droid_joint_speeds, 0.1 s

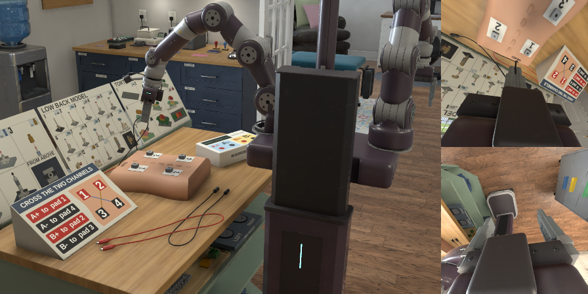R joints 8 -1 6 120 0 55 -8, 344 -227 1124, 0 0 -100, 0 -100 0, 94. L joints 92 26 11 94 -10 38 -150, 22 655 1041, -11 20 -97, -91 -42 1, 3. Torso joints 736. Base. Camera -1510 -311 1600, 86 37 -35, 40 -92 0

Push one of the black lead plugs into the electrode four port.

[0.00, 0.00, 0.00, 0.00, 0.00, 0.00, 0.00, 0.00, -0.01, -0.29, -0.15, 0.03, 0.06, 0.26, -0.14, 1.00, 0.000, 0.000, 0.000, 0.00]
